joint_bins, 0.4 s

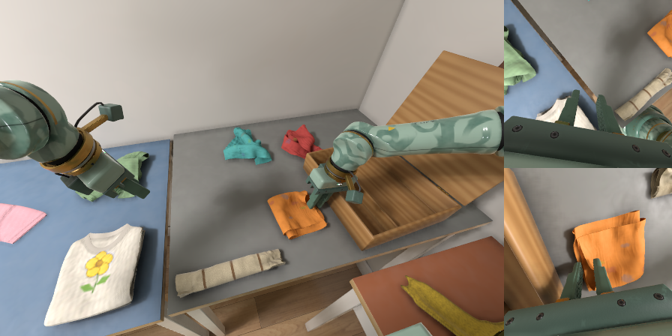R joints 111 61 -124 113 -103 65 -154, 440 -273 33, -1 22 -98, -5 97 22, 19. L joints 116 48 -102 120 113 -79 42, 481 145 184, 22 -24 -94, -78 -62 -3, 29. Torso joints 269. Base. Head -14 46. Camera 173 -20 505, 68 -17 -72, -25 -97 0

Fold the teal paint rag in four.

145 129 129 133 126 151 129 52 128 128 128 128 128 128 128 68 128 128 128 128 128 128
